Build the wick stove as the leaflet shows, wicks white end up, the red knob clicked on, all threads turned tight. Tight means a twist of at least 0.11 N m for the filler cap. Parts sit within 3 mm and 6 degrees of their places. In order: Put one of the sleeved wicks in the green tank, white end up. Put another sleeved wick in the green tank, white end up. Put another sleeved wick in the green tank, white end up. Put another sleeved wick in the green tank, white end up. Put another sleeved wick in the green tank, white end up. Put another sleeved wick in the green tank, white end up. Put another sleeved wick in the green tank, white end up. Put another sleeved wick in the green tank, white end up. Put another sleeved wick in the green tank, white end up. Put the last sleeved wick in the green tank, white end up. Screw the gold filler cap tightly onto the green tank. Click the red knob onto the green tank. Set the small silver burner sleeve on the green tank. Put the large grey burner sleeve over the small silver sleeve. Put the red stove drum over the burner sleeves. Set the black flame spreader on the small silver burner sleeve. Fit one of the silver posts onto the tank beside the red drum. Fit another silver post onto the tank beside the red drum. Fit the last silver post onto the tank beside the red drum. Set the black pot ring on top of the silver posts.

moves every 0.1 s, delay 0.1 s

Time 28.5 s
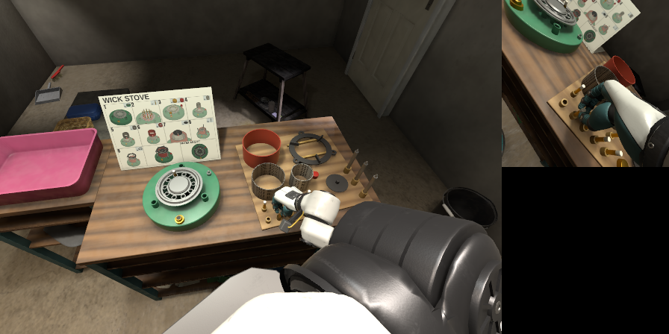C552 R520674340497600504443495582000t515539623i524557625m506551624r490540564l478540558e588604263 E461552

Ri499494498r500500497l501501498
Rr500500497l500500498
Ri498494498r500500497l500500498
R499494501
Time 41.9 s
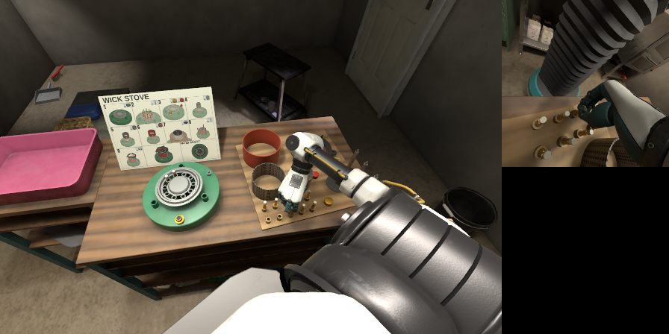C552 R530674344498600495457495410000t516542624i524554625m505556625r490541558l479539553e570606301 E461552

R493477498499500500500r499501499l500501499
R480477496498501501500
R462480495497503501500
R446483497497505501500r500501499l500501499
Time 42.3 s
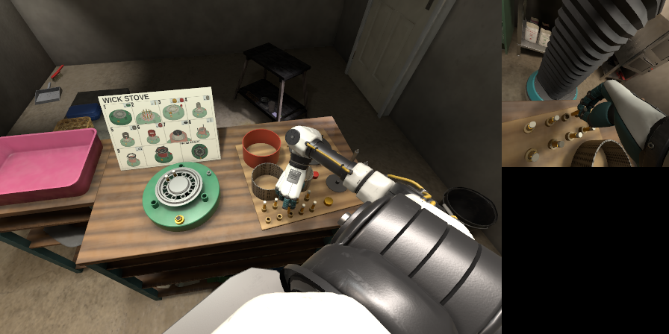C552 R523666343497600494455493411000t516542624i524554625m505556625r490542557l478541552e571605303 E461552

R436485501498507501500
R433485506499509500500
R433484511500511500500
R433484515500513500500
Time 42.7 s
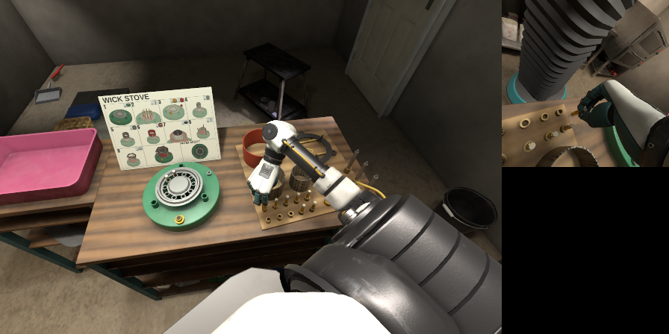C552 R499660345496600492446491417000t516542624i524554625m505556625r490543556l478542551e552615304 E461552

R434483517501514500500
R435483517501514500500
R436482517501515500500
R435482517501516500500
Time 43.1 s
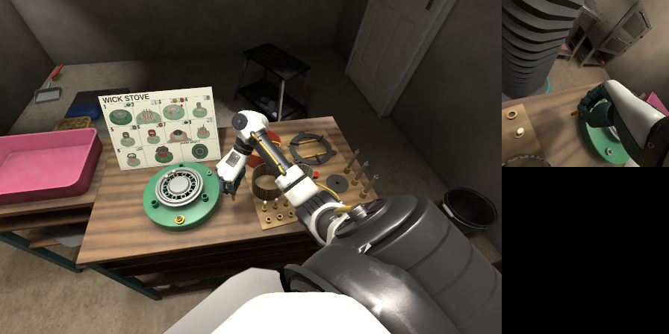C552 R477655351495600493433491426000t516542624i524554625m505556625r490543556l478542551e535618306 E461552

R435483516501516500500
R435484515501516500500
R434487513501516500500
R433489511501517499500
